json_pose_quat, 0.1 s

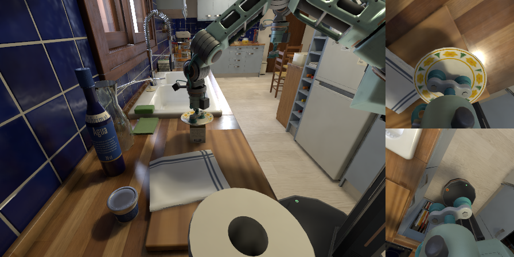R 456 39 287, 0 0 -100, 0 -100 0, 40. L 540 462 101, 0 -1 -100, 0 -100 1, 0. Camera 135 896 410, 61 -62 -50, -72 -69 -2
{"right": {"position": [0.456, 0.039, 0.287], "rotation": [0.000, -1.000, 0.000, 0.000], "gripper": 0.040}, "left": {"position": [0.540, 0.462, 0.101], "rotation": [0.003, 1.000, 0.001, 0.002], "gripper": 0.000}}

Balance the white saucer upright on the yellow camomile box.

{"right": {"position": [0.457, 0.039, 0.287]}, "left": {"position": [0.539, 0.462, 0.091], "rotation": [0.002, 1.000, 0.001, 0.001]}}
